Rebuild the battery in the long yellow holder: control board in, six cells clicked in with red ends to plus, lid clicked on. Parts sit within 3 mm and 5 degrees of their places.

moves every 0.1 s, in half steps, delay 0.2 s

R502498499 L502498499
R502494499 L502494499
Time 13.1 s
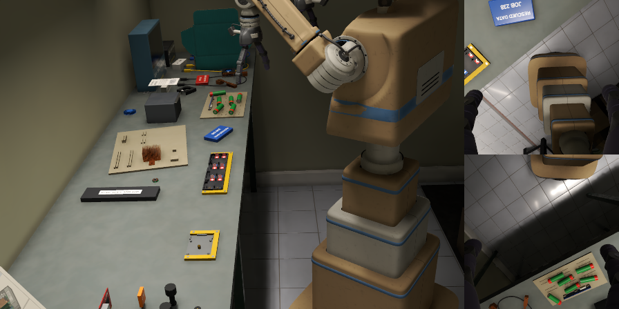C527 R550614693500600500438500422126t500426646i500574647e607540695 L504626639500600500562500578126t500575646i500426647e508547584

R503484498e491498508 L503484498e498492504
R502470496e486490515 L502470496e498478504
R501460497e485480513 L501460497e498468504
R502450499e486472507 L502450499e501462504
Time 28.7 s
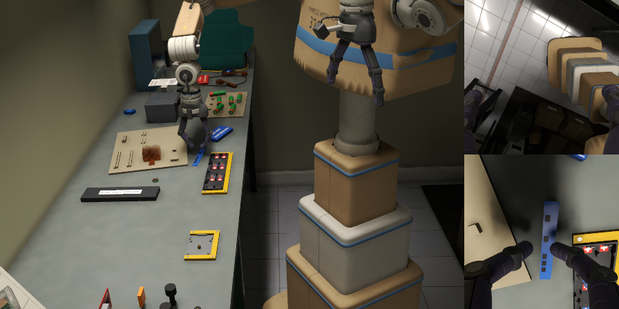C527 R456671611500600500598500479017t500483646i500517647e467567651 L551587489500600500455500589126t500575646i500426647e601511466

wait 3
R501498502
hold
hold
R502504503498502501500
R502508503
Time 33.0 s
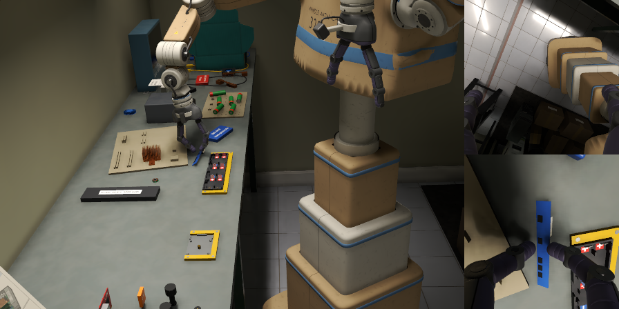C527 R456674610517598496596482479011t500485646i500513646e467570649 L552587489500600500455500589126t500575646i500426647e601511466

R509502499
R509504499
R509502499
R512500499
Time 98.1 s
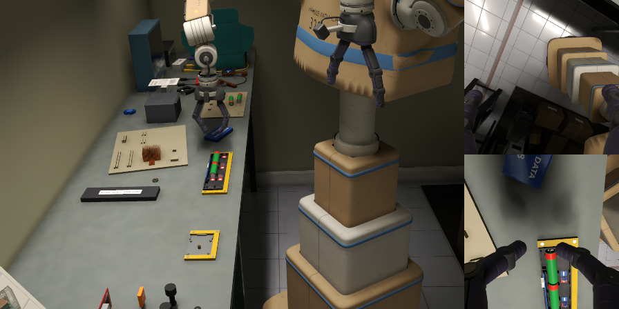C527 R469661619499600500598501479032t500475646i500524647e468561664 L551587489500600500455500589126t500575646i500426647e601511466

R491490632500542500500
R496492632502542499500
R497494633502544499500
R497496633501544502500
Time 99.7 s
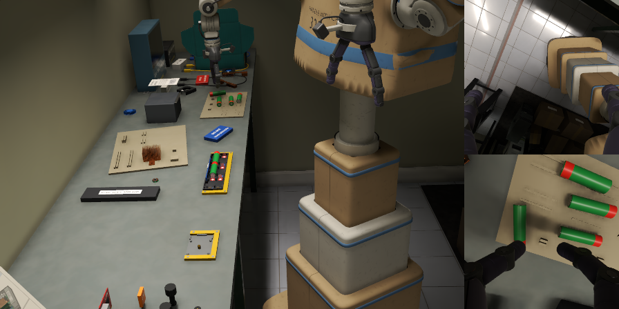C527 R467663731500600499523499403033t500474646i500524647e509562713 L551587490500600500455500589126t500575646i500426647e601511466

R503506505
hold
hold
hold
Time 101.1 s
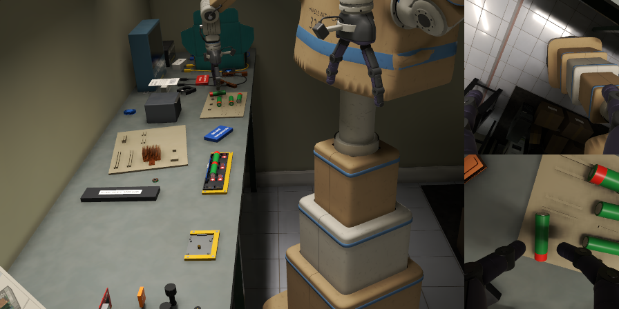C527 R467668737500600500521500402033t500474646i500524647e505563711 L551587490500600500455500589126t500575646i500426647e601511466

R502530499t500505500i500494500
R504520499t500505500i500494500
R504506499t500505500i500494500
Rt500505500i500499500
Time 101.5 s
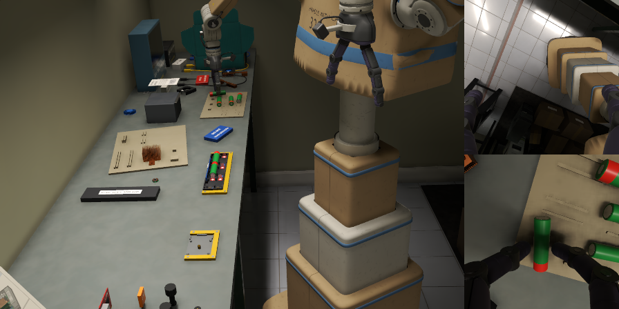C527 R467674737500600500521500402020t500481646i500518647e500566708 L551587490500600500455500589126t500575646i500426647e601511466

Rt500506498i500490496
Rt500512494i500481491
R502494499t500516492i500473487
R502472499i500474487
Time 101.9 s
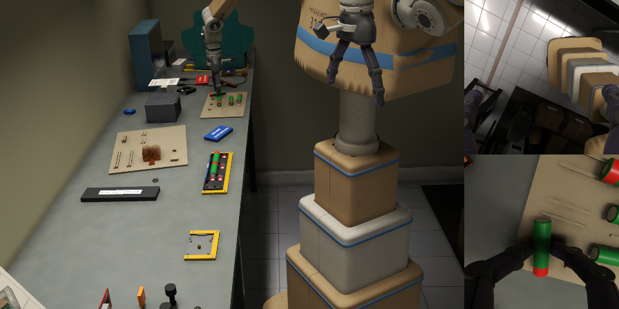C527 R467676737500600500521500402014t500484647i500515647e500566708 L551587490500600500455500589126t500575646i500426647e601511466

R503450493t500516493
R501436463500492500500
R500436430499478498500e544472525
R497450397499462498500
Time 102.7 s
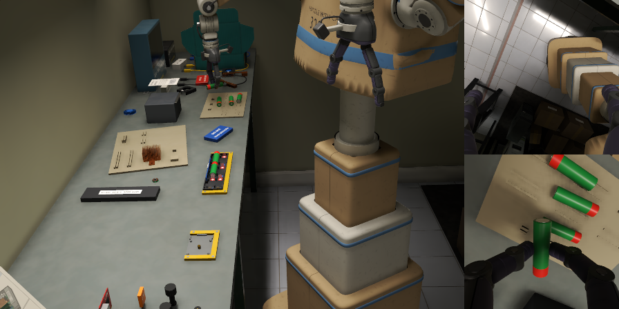C527 R466661717499600500546501411012t500485646i500514646e511560714 L551587490500600500455500589126t500575646i500426647e601511466

R495488370497392495500
R494488368497388495500
R495490370498388497500
R497490369499388496500e420514441
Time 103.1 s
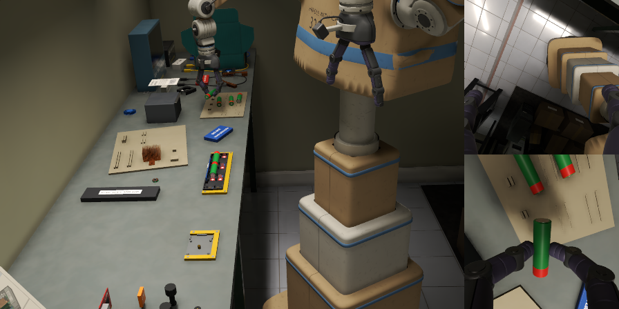C527 R464659689501600500593499463012t500485646i500514646e503561710 L551587490500600500455500589126t500575646i500426647e601511466

R499492372501390494500e412510422
R500494369503388493500e410508404
R504496368504390495500e413502388
R507498369507388495500e417486365
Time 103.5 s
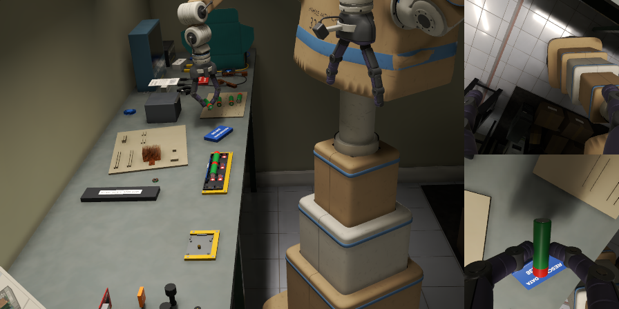C527 R463658661504600502589495545012t500485646i500514646e487563698 L551587490500600500455500589126t500575646i500426647e601511466

R508498371508388497500e430482352
R509500368508386497500e446484340
R511502371509390499500e468494345
R515504371509388503500e487496344
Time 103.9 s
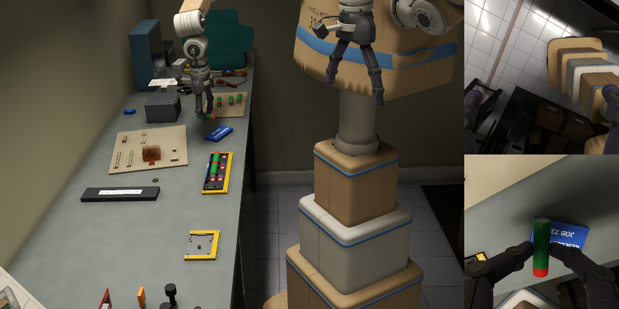C527 R464658633502599511526489596012t500485646i500514646e470562670 L551587490500600500455500589126t500575646i500426647e601511466

R517506369509388506500
R516506372509390506500
R515506371507392507500
R516506372506404508500
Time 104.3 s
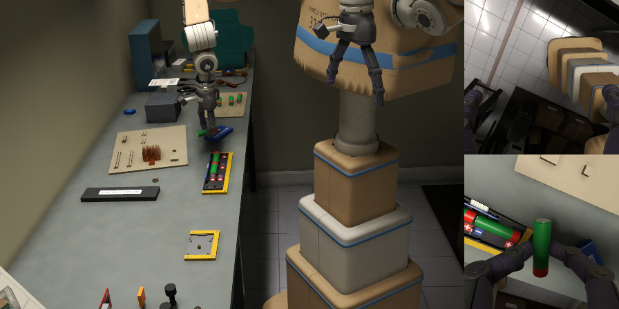C527 R466659606490598516449481584012t500485646i500514646e467560638 L551587489500600500455500589126t500575646i500426647e601511466

R516508375502420511500
R514516386501438509500
R511526403499454506500
R506536438498470504500
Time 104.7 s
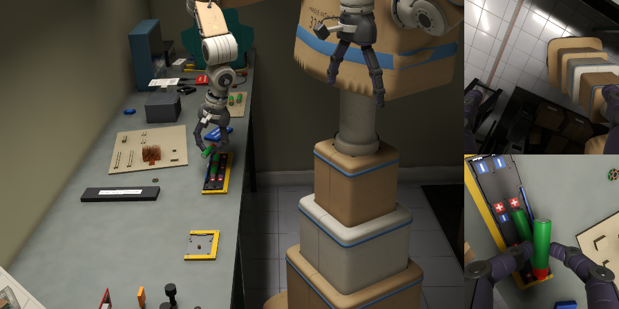C527 R469661578475596508408474529012t500485646i500514646e475561612 L552587489500600500455500589126t500575646i500426647e601511466

R504540473498484504500
R499526496
hold
R501498504
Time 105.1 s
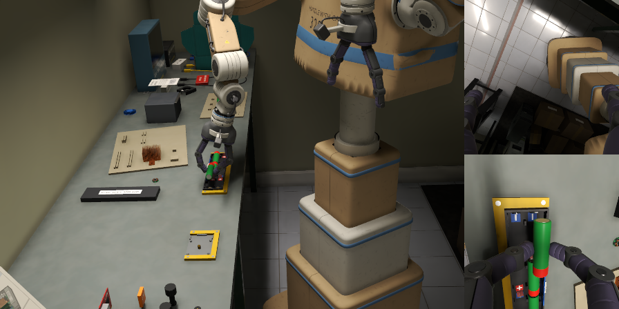C527 R470669563470596502405470506012t500485646i500514646e483567601 L552587489500600500455500589126t500575646i500426647e601511466

hold
R502498503
R502504503499500498500
R503508505
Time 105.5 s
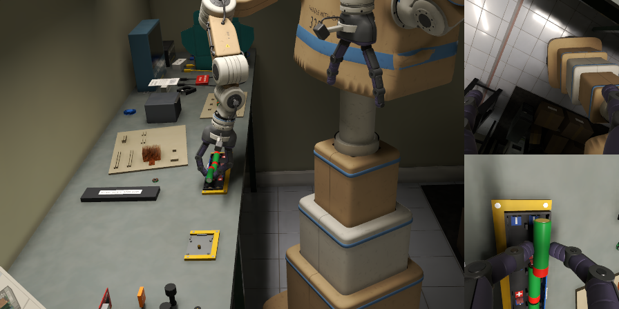C527 R470670563470595502405470506012t500485646i500514646e483568601 L552587489500600500455500589126t500575646i500426647e601511466

R502510506
R501510504
R501506502
R501502502
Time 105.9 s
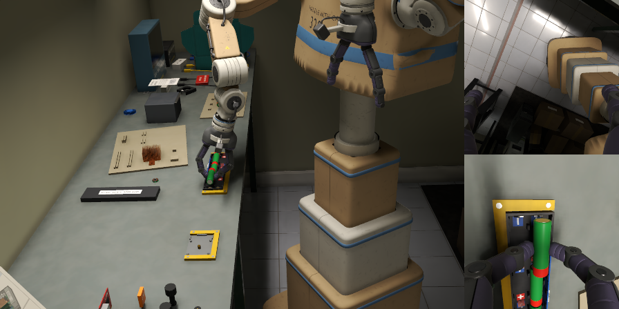C527 R470672563471596501405471506012t500485646i500514646e483569602 L552587489500600500455500589126t500575646i500426647e601511466

R502500503
hold
hold
hold
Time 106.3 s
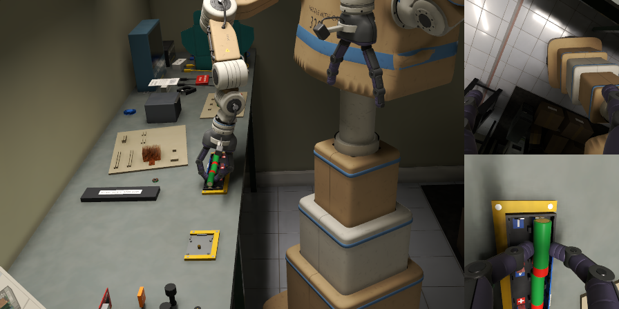C527 R470674563471596501405471506012t500485646i500514646e483570601 L552587489500600500455500589126t500575646i500426647e601511466

hold
R501498504
R500498507
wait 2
Rt500514494i500479491
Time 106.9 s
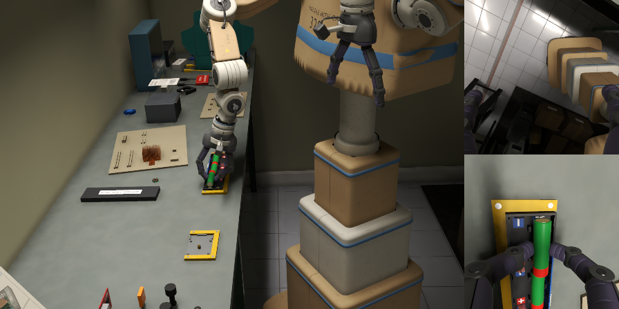C527 R470674563471596501405471506012t500485646i500514646e483571602 L552587489500600500455500589126t500575646i500426647e601511466

R501496502t500506498i500491497
R503494501t500499500i500501500
R504490502t500497500i500502500
Ri500502500
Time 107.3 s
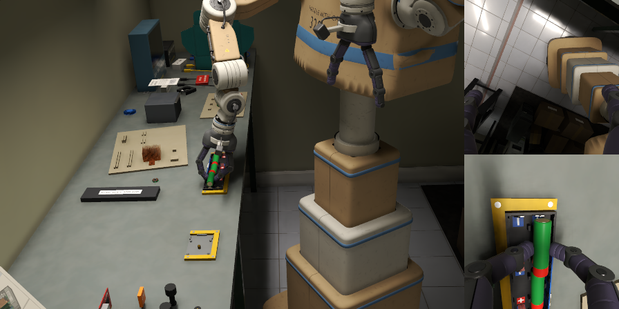C527 R470674563471596501405471506013t500485646i500514647e483570602 L552587489500600500455500589126t500575646i500426647e601511466

hold
Ri500502500
hold
R501496502t500504501i500494500
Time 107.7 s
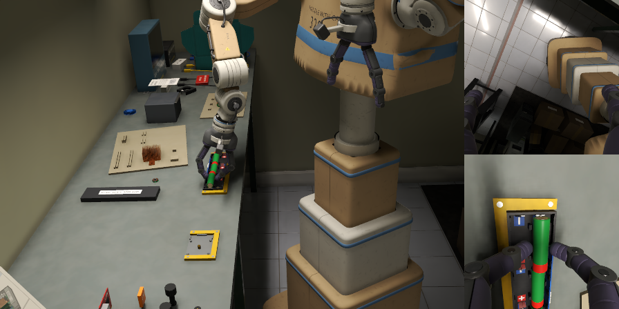C527 R470673563471596501405471506018t500482646i500517647e483570602 L552587489500600500455500589126t500575646i500426647e601511466

R504490502499500496500i500494500
R504482502499500488500t500505500i500494500
R497480502499500481500t500506500i500494500
R491482504498500472500t500506500i500494500
R491486504498500470500t500506500i500494500
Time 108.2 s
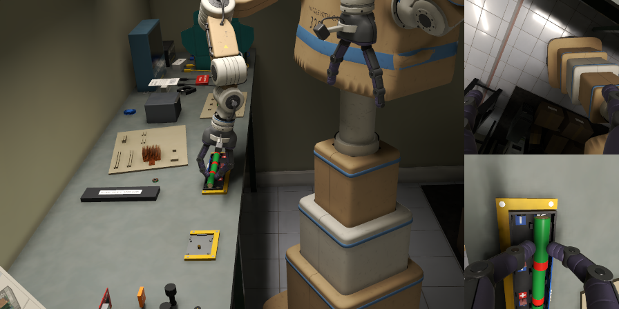C527 R471671563474597501403474506010t500486646i500512647e482568603 L552587489500600500455500589126t500575646i500426647e601511466

R495492503498500470500t500502499i500498499
R501498502500500478500t500506497i500491496
R504502502498500489500t500512494i500483491
R504510502t500512495i500482492
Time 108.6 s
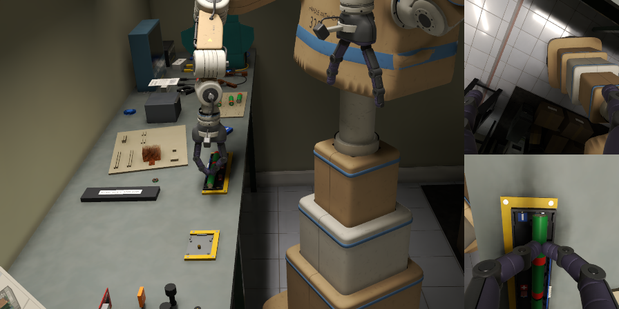C527 R470669563495600501400495506000t500492646i500507647e479567607 L551587489500600500455500589126t500575646i500426647e601511466

R502518503500500500500t500505498i500493497
R502520503t500502499i500496498
R507524503t500502499
R508520504t500504498i500491497
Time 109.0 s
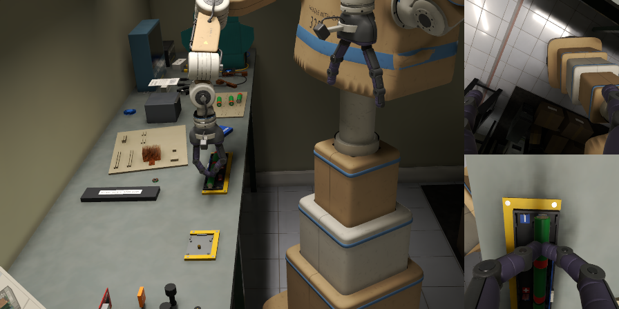C527 R469671563499600500400499506000t500494646i500505646e479569607 L552587489500600500455500589126t500575646i500426647e601511466

R508510504
R507504503
R507498503t500505499i500489497
R508496504
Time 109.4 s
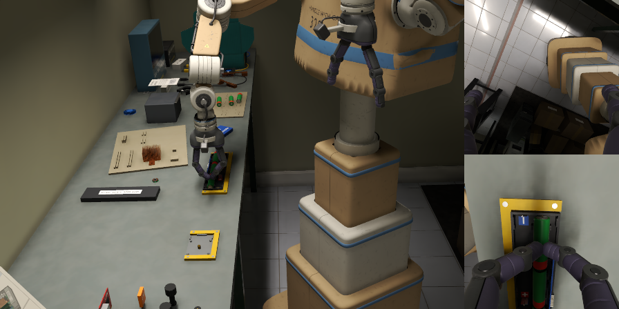C527 R470673563499600500400499506000t500494645i500508646e480570606 L552587489500600500455500589126t500575646i500426647e601511466

hold
hold
Ri500489495
R505496504t500503498
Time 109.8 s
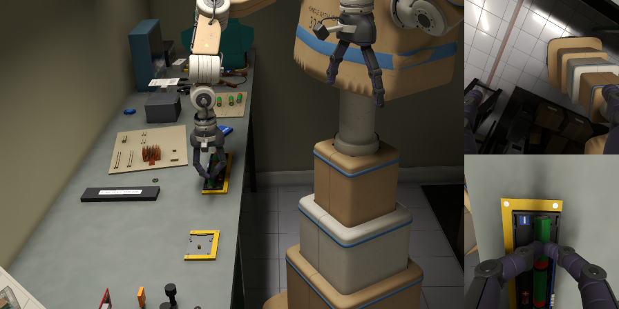C527 R470672563499600500400499506000t500495646i500508648e479570606 L551587489500600500455500589126t500575646i500426647e601511466

R503476508499506498500t500497499i500495497
R502454518500516500500t500487501i500508499
R499450544500542500500t500482501i500518500
R495456571500570500500t500484501i500518501
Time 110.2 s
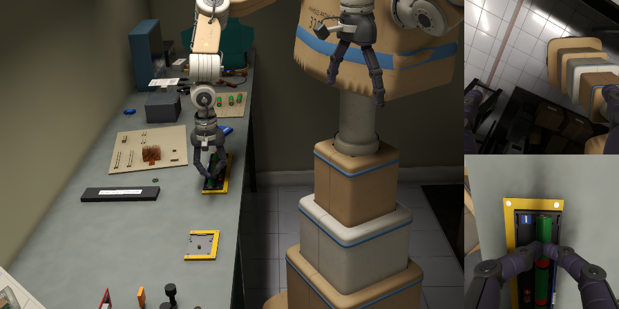C527 R470670563500600500400500508000t500493645i500506647e478568607 L552587489500600500455500589126t500575646i500426647e601511466

R491470589499592498500
R491482596499606498500
R494488597502612499500
R492490595502614499500
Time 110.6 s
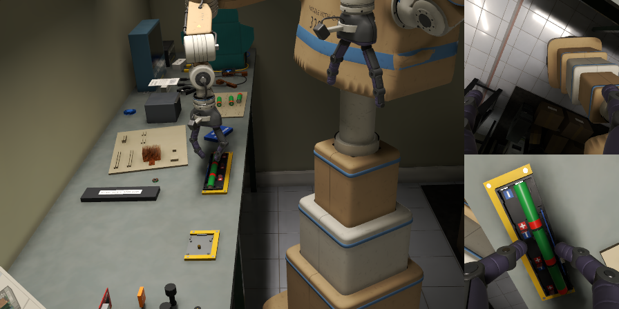C527 R469662576499600499415500552032t500475647i500523647e470564623 L552587489500600500455500589126t500575646i500426647e601511466

R492492595500614500500
R494490597500614500500
R495490595499612498500
R495492595499612498500e510496588
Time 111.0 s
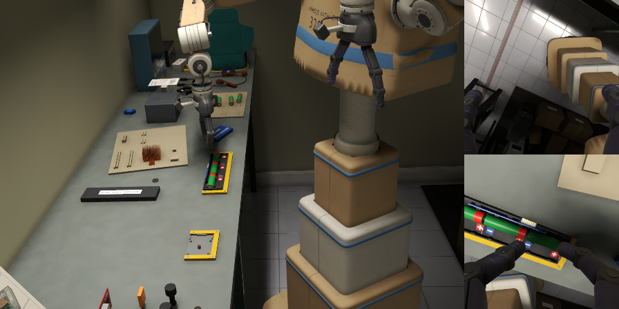C527 R467660596499600500482500598034t500474646i500525647e467566644 L552587489500600500455500589126t500575646i500426647e601511466

R494494594502612499500e516496586
R495494595502614499500e523500586
R497494594500614500500e530502586
R500494595500614500500e535498583
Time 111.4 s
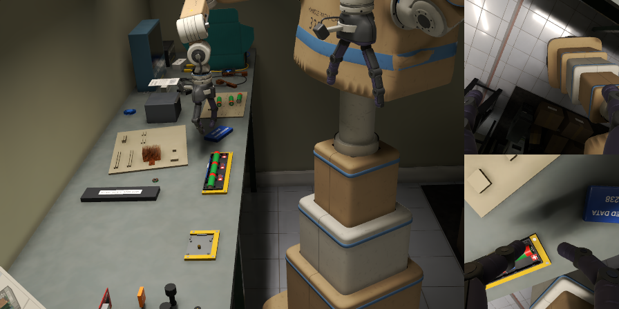C527 R465658617500600500560501580034t500474646i500525647e469566665 L551587489500600500455500589126t500575646i500426647e601511466

R501496594502612499500e538494576
R501498594502612499500
R504500594500612500500
R504500594500612500500
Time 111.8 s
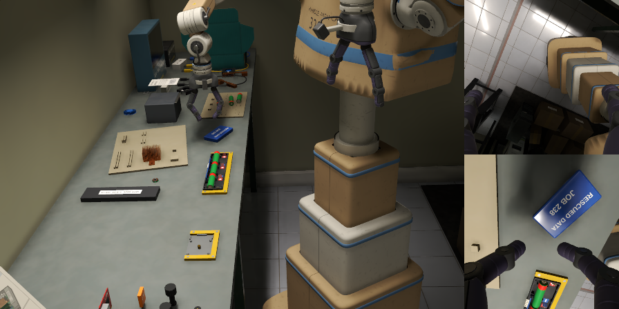C527 R464658637500600500600500508034t500474646i500525647e476566683 L551587490500600500455500589126t500575646i500426647e601511466

R506500593500612500500
R506500593500614500500
R507502595500614500500
R510504595500614500500
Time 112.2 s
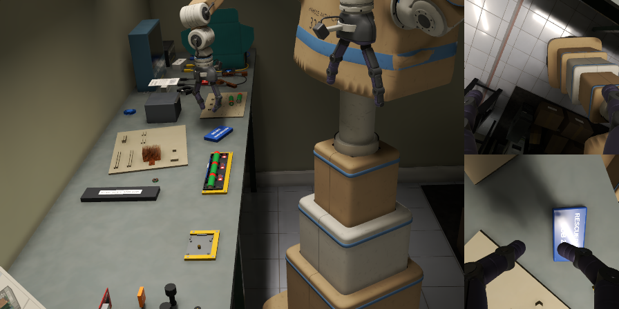C527 R465658657500600500573500432034t500474646i500525647e488565698 L551587490500600500455500589126t500575646i500426647e601511466

R511504594500614500500
R511502594500614500500
R511504594501614502500
R510504592501612502500
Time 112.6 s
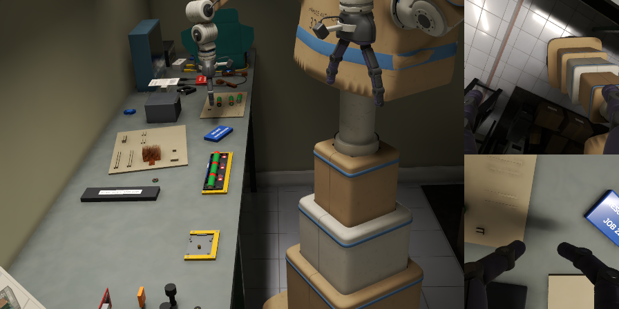C527 R466659677500600500498500400034t500474646i500525647e500562708 L551587490500600500455500589126t500575646i500426647e601511466

R510504592500614500500e536496517 Le496500501
R512506591500612500500
R511510590500600500500
R512516589501586502500
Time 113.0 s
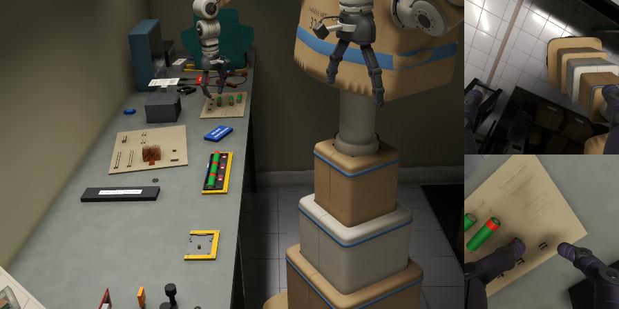C527 R468661698500600500423500436034t500474646i500525647e509559713 L551587490500600500455500589126t500575646i500426647e601511466

R509524562501556502500
R507530539501532502500
R504520517
hold
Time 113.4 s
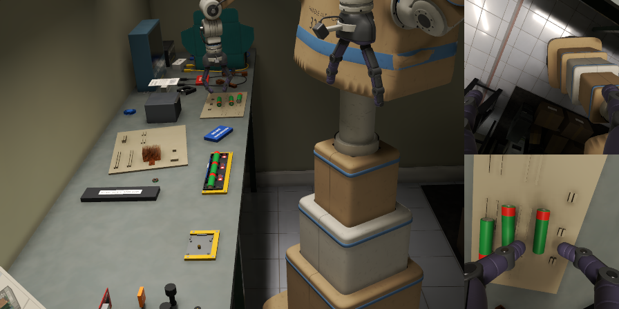C527 R469665715500600500400500492034t500474646i500525647e511560714 L551587490500600500455500589126t500575646i500426647e601511466

R503498498500500500500
R503496498
hold
hold
